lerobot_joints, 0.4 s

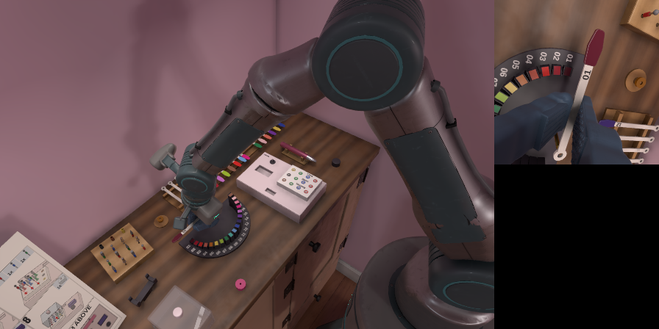R joints -21 28 115 -13 21 122, 552 180 74, 28 2 -96, 96 2 28, 7. Torso joints 217. Camera 112 413 768, 49 -48 -73, -74 -67 -6
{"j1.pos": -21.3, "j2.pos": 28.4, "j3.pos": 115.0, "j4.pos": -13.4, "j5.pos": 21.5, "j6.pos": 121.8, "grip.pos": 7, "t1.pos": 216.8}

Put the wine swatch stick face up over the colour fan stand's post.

{"j1.pos": -21.3, "j2.pos": 29.3, "j3.pos": 115.2, "j4.pos": -14.1, "j5.pos": 20.4, "j6.pos": 122.6, "grip.pos": 5, "t1.pos": 216.8}
